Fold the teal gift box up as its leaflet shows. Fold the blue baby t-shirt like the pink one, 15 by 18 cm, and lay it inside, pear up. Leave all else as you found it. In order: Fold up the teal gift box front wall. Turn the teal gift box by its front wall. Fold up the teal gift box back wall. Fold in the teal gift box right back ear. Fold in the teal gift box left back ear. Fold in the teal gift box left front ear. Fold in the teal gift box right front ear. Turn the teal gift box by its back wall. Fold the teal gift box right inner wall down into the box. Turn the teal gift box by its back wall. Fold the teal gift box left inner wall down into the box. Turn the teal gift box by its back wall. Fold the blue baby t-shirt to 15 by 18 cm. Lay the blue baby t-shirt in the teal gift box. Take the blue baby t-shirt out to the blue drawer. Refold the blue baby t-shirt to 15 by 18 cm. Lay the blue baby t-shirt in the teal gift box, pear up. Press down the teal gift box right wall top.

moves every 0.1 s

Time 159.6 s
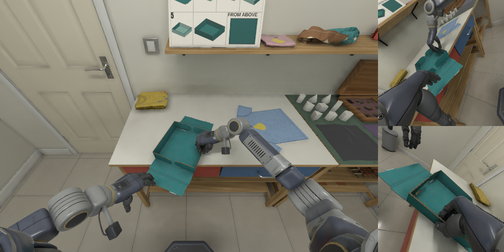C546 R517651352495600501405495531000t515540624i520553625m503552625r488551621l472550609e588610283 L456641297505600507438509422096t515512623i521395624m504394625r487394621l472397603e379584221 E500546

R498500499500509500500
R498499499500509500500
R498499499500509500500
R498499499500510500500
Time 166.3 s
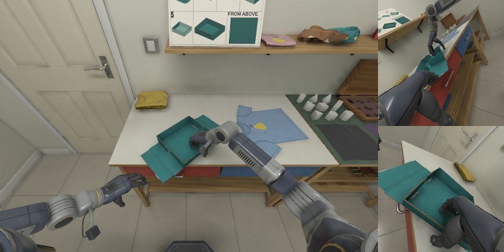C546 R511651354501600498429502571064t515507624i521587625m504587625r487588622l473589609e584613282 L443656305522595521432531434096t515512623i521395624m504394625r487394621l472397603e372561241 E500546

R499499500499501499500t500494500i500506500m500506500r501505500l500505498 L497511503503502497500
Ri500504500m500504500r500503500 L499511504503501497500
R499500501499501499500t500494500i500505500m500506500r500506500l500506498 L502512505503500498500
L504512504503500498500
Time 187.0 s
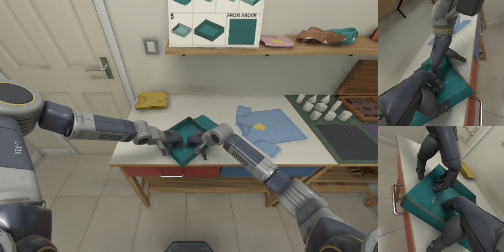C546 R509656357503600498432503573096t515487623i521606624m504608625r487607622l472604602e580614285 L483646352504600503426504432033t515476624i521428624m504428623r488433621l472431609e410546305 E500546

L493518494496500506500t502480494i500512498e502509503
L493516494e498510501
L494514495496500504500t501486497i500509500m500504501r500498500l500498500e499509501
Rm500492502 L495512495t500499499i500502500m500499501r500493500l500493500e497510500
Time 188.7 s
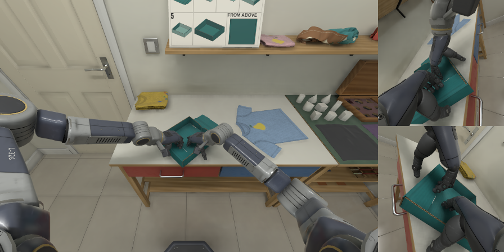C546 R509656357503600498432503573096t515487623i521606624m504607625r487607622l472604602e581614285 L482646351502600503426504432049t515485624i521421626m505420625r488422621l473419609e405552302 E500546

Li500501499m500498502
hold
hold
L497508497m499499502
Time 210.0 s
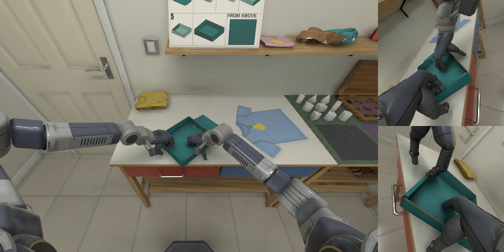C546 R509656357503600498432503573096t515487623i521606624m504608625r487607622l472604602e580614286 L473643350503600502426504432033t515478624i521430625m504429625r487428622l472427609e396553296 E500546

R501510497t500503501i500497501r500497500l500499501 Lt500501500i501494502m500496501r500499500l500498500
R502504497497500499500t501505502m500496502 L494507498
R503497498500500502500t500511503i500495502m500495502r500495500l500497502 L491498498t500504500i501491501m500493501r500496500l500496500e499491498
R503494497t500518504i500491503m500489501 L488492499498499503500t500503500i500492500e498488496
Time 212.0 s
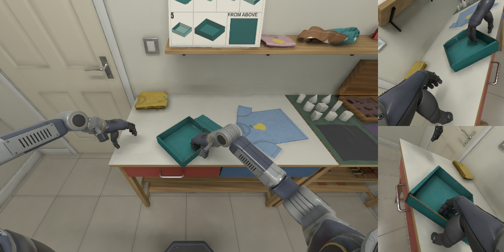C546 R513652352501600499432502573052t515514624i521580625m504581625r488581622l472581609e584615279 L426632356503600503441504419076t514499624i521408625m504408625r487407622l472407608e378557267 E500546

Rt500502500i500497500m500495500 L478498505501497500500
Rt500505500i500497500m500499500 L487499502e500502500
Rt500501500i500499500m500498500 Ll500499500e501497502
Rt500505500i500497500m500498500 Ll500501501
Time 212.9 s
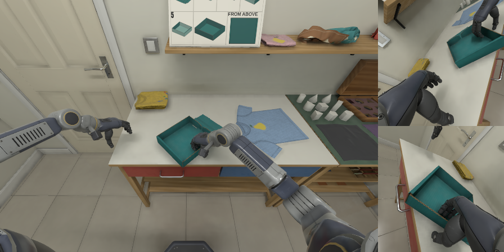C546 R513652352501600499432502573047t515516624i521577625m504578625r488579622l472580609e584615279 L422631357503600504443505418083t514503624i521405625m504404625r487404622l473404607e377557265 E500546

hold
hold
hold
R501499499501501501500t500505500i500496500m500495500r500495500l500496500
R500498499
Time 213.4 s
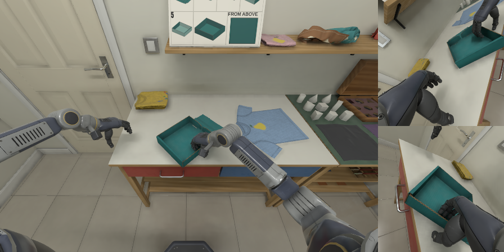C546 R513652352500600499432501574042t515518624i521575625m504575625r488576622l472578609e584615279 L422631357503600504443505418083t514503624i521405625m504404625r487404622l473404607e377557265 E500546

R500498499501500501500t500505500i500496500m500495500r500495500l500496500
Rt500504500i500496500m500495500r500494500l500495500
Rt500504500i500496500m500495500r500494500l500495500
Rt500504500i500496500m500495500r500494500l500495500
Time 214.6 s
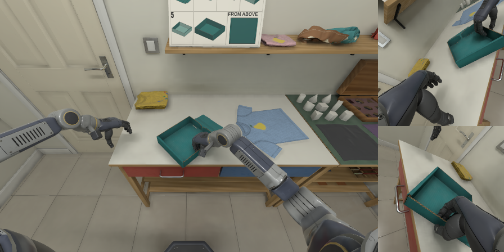C546 R513651352500600500432500573010t515534624i521560625m504556626r488554622l472559609e584616279 L422631357503600504443505418083t514503624i521405625m504404625r487404622l473404607e377557265 E500546

Rt500505500i500495500m500495500l500494500
Rt500505500i500495500m500495500l500495500
Ri500495500r499500500
Rt499500500i500495500m500499500
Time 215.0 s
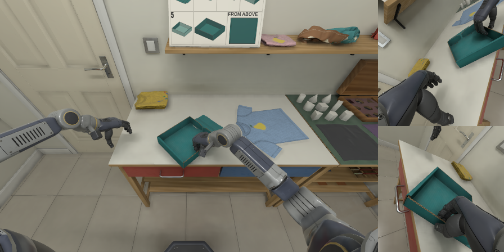C546 R513651352500600500432500573002t515537625i521554625m504552626r487552622l472553609e584616279 L422631357503600504443505418083t514503624i521405625m504404625r487404622l473404607e377557265 E500546

Rt500502499m500498499r500499500
Rt501511496i500497498m500496498r501498499l500497500
Rt502520493i499494496m500494497r501497499
Rt502525490i499491495m501493496r501497499
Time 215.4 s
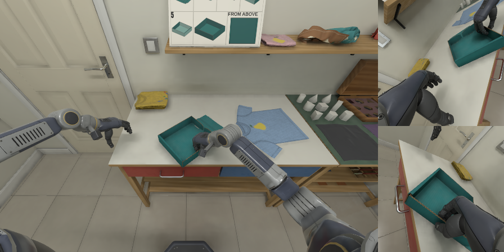C546 R513651352500600500432500573000t516539624i521553625m504552626r488551621l472550610e584616279 L422631357503600504443505418083t514503624i521405625m504404625r487404622l473404607e377557265 E500546

Rt502523491m501492496
Rt502521491i500488495
hold
hold
R499498497500504500500e500498500
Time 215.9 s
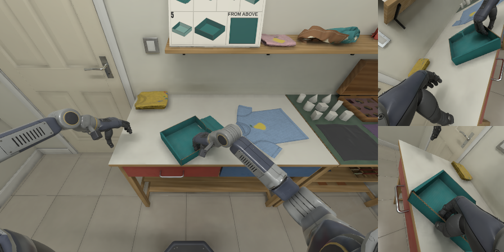C546 R513651352500600500432500573000t517540624i522553625m505552626r488550621l472550609e584616279 L422631357503600504443505418083t514503624i521405625m504404625r487404622l473404607e377557265 E500546

R497498495500508500500
R495498494500510500500
R494499494500510500500
R494499495500511500500
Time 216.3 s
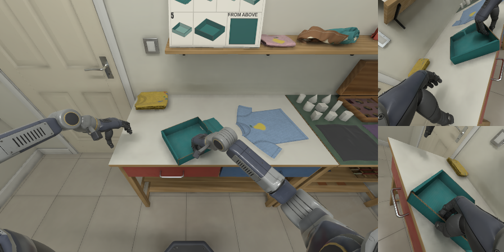C546 R510651350500600500443500582000t516540624i522553625m505552626r488550621l472550609e582618277 L422631357503600504443505418083t514503624i521405625m504404625r487404622l473404607e377558266 E500546

R493500494500512500500
R492499494500512500500
R493499495500512500500
R493499496500512500500
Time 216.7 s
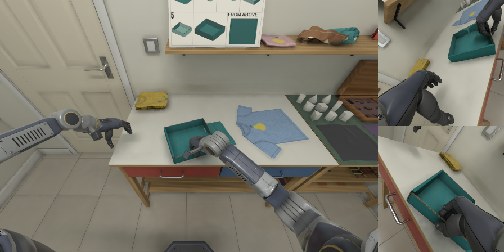C546 R507651348500600500459500591000t516540624i522553625m505552626r488550621l472550609e578620277 L422631357503600504443505418083t514503624i521405625m504404625r487404622l473404607e377558266 E500546

R492500496500513500500
R491500496500513500500
R491499497500513500500
R491499498500514500500
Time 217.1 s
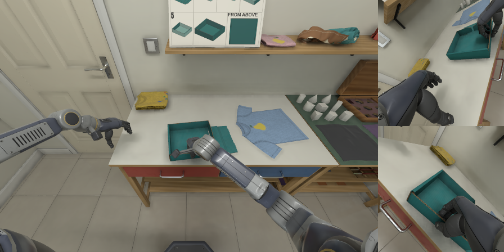C546 R503651347500600500477500597000t516540624i522553625m505552626r488550621l472550609e572621278 L422631357503600504443505418083t514503624i521405625m504404625r487404622l473404607e377558266 E500546

R491499498500514500500e487497511
R491499499500514500500
R490499500501514500500
R490500500500514500500
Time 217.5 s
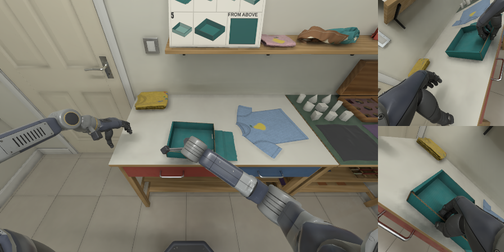C546 R498651347500600500499500600000t516540624i522553625m505552626r488550621l472550609e566620283 L422631357503600504443505418083t514503624i521405625m504404625r487404622l473404607e377558266 E500546

R491500500500514500500
R491499501500514500500t500520491m500491495r500498499
R491499502500514500500
R492500503500513500500
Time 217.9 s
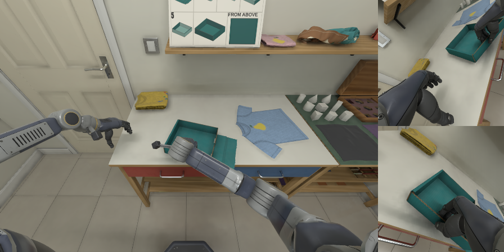C546 R494651348500600500520500598000t516540624i522553625m504551625r488550621l472550609e558618287 L422631357503600504443505418083t514503624i521405625m504404625r487404622l473404607e377558266 E500546

R492499504500513500500
R492499504500513500500
R492499504500513500500
R493500504500513500500
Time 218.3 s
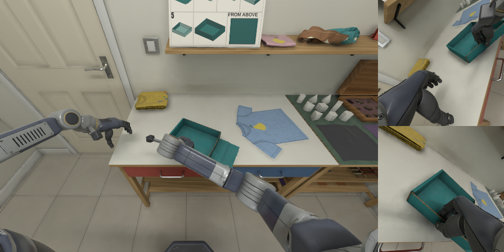C546 R490651350500600500539500592000t516540624i522553625m503551625r488550621l472550609e549615291 L422631357503600504443505418083t514503624i521405625m504404625r487404622l473404607e377558266 E500546

R494499504501512501500
R494499505501512501500
R495499505500512500500
R495499505500511500500
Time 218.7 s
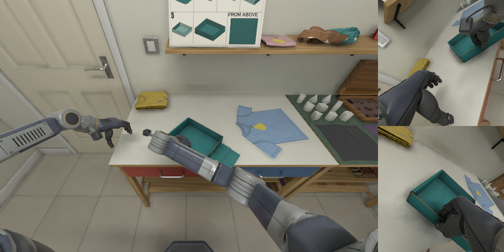C546 R487651352500600500556500583000t516540624i522553625m503551625r488550621l472550609e542611293 L422631357503600504443505418083t514503624i521405625m504404625r487404622l473404607e377557266 E500546

R496500505500510500500
R497499505500509500500
R497499505500509500500
hold
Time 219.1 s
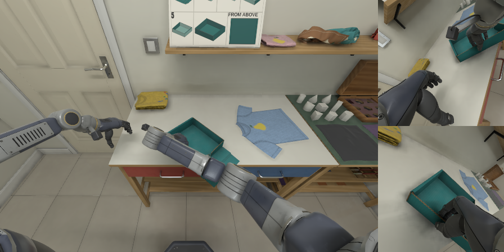C546 R485651355500600500567500574000t516540624i522553625m503551625r488550621l472550609e535607295 L422631357503600504443505418083t514503624i521405625m504404625r487404622l473404607e377557265 E500546

hold
hold
hold
hold
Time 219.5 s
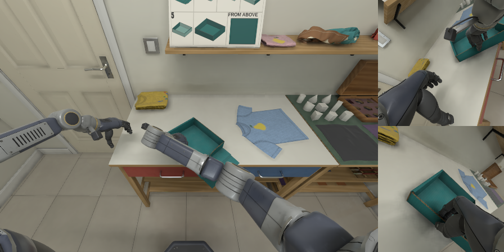C546 R485651355500600500568500573000t516540624i522553625m503551625r488550621l472550609e534607295 L422631357503600504443505418083t514503624i521405625m504404625r487404622l473404607e377557265 E500546

R501500503
R501500507
R501499509e496491506
R501500509e496491506
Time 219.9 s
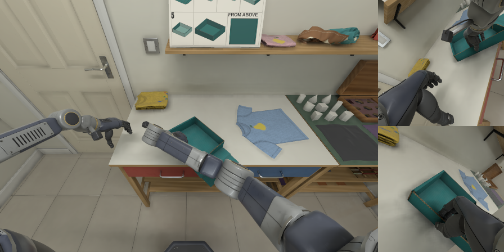C546 R485652359500600500568500573000t516540624i522553625m503551625r488549621l472550609e534605296 L422631357503600504443505418083t514503624i521405625m504404625r487404622l473404607e377558265 E500546

R501500509
R501500507
R501499504
R501499501
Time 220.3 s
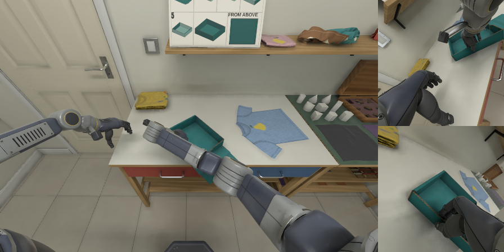C546 R485652362500600500568500573000t516540624i522553625m503551625r488549621l472550609e532603297 L422631357503600504443505418083t514503624i521405625m504404625r487404622l473404607e377558265 E500546

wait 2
Rt500516494i498492497m501494497
Rt500505498i499497499m500498499
Rt500499500i500501500m500501500r500501500l500501500
Rt500498500i501502500m500502500r500502500l500503500
Rt500497500i501503500m500503500r500504500l500504500
hold
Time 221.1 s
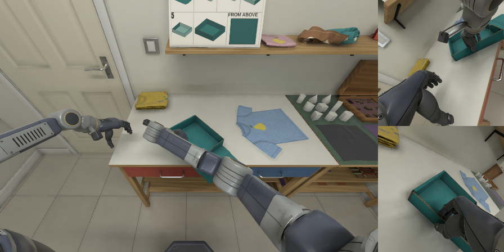C546 R485652362500600500568500573003t516537624i522556625m504553625r488551621l472552609e532603297 L422631357503600504443505418083t514503624i521405625m504404625r487404622l473404607e377558265 E500546

hold
Rt499500500m500504500r500505501l499507500
Rt499497500i499504500m500507500r500508501l500509500
Rt499496500i499505500m500507500r500508501
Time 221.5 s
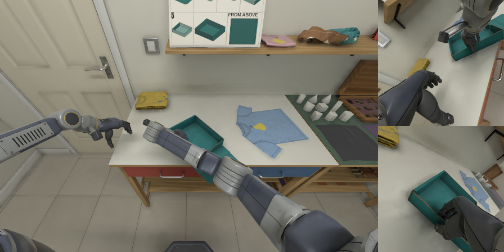C546 R485652362500600500568500573010t515534624i522559625m503559625r488559622l472561609e532603297 L422631357503600504443505418083t514503624i521405625m504404625r487404622l473404607e377558265 E500546

Rl501506500
hold
Rt500497500i500503500m501503500r500504500l500504500
hold
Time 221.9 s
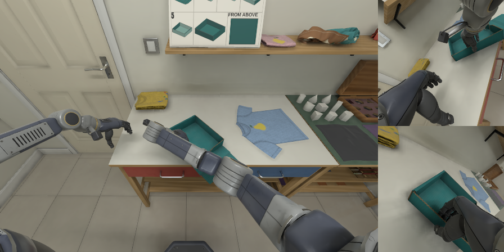C546 R485652362500600500568500573017t515531624i521563625m504563625r488564622l473566609e532603297 L422631357503600504443505418083t514503624i521405625m504404625r487404622l473404607e377558265 E500546

hold
Rm500501500
R501498499t500497500i500503500m500503500r500502500l500503500
R501492499
R501486499t500496500i500504500m500504500r500504500l500504500
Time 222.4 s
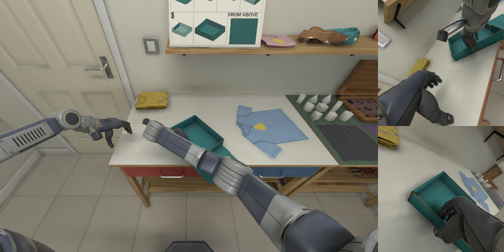C546 R485650362500600500568500573025t515527624i521567625m504567625r488567622l472569609e532603298 L422631357503600504443505418083t514503624i521405625m504404625r487404622l473404607e377558265 E500546

R501483499t500497500
R501483499t500496500i500504500m500504500r500504500l500504500
R502483498r500503500
R504483497t500496500i500504500m500504500r500504500l500504500
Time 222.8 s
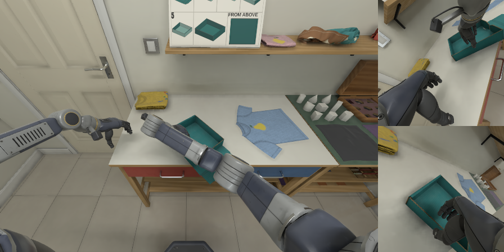C546 R485643361500600500568500573033t515523624i521571625m504571625r488572622l472574610e533601299 L422631357503600504443505418083t514503624i521405625m504404625r487404622l473404607e377558265 E500546

R507483495501497500500t500496500i500503500
R510485493502493499500t500496500i500504500m500504500r500504500l500504500
R513487491502490498500t500496500
R515488490503489498500t500496500i500504500m500504500r500504500l500504500
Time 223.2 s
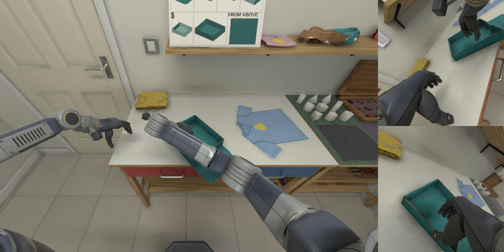C546 R490636359502600503559496581042t514518624i521575625m504575625r488576622l472578610e539604299 L422631357503600504443505418083t514503624i521405625m504404625r487404622l473404607e377558265 E500546

R516488489503488499500
R517489487503487498500t501496500i500504500m500504500r500504500l500504500e527510496
R517489487503487498500e528508496
R518489487503487498500t500496500i500504500m500503500r500503500l500503500
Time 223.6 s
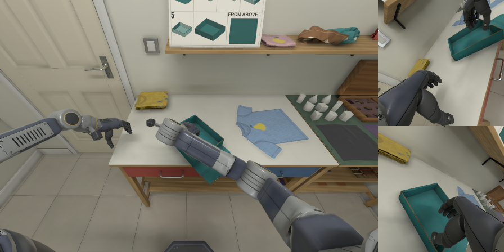C546 R497631354503600509542491590050t515514624i521579625m504580625r488580622l472582610e551608297 L422631357503600504443505418083t514503624i521405625m504404625r487404622l473404607e377558265 E500546

R518490487503487498500t500497500m500503500r500503500l500503500
R519491487503487498500t500497500i500503500m500503500r500503500l500503500
R520494487504487499500t500496500i500504500m500504500r500504500l500504500
R520497486504487500500
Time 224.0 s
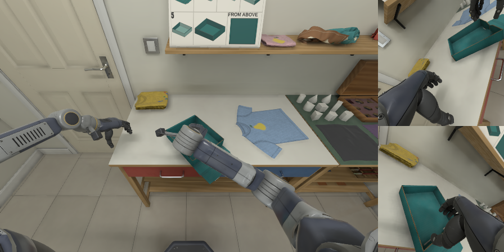C546 R505628349503599515523485596059t515510624i521584625m504584625r488584622l472587610e563613291 L422631357503600504443505418083t514503624i521405625m504404625r487404622l473404607e377558265 E500546

R520500486504487500500t500495500i500505500m500504500r500505500l501502500
R521503486505487500500t500497500i500503500r500503500l500502499
R522504486505488501500t500495500i500505500m500505500r500505500l500504499e529515465
R522504485504488501500t500497500i500502500m500503500r500502500l500503499e527513462
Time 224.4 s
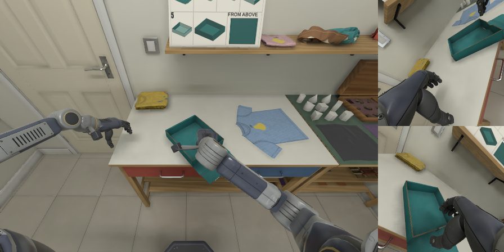C546 R514629343498598522504478597068t515505624i521589625m504589625r488589622l473589609e576620278 L422631357503600504443505418083t514503624i521405625m504404625r487404622l473404607e377558266 E500546

R521504486504487500500t500495500i500505500m500505500r500505500l499506498e523512458
R521504486505487500500t500497500i500503500m500503500r500503500e520511454
R521504486505488501500t500495500i500505500m500505500r500505500l500505498e519507454
R521503487504489501500t500497500i499502500m500503500l500502499
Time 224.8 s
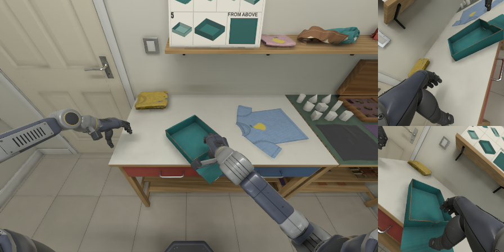C546 R522631337493596528485471595078t515500624i522594625m504593625r487594622l472595607e585625258 L422631357503600504443505418083t514503624i521405625m504404625r487404622l473404607e377558266 E500546

R521503488504489501500t500495500i499505500m500505500r500505500l500504498 L501499499
R521504488504489501500i500503500m500503500r500503500l500502499
R520504488504489500500t500495500i500505500m500505500r500504499l500504498
R519504488503489500500
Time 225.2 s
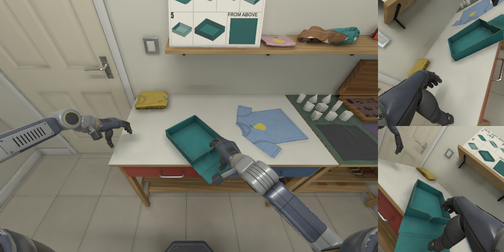C546 R529633333487594533469465588089t515495624i521599625m504599626r487599622l472599605e598619243 L422631357503600504443505418083t514503624i521405625m504404625r487404622l473404607e377558266 E500546

R518504488503490501500t500496500i500504500m500504500r500504500l500503498
R518504488503490501500t500497500i500503500m500503500r500504500l500503499
R517503489503490501500t500497500i500503500m500504500r500504500
R515503491503491500500
